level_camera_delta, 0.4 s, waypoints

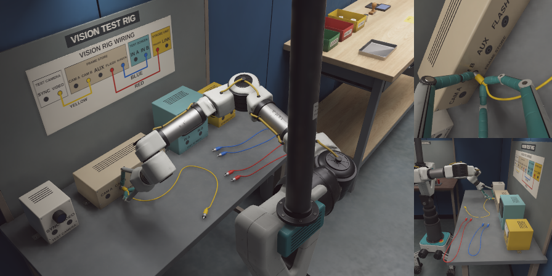R -303 965 977, -51 74 44, 55 67 -49, 17, tips 0 -26 200, 7 5 197, -8 5 198. Base. Camera 1010, -1 60 80, 100 2 0

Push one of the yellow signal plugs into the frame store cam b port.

R499501501500500500517t500500500i513507499m489507500 B500500500
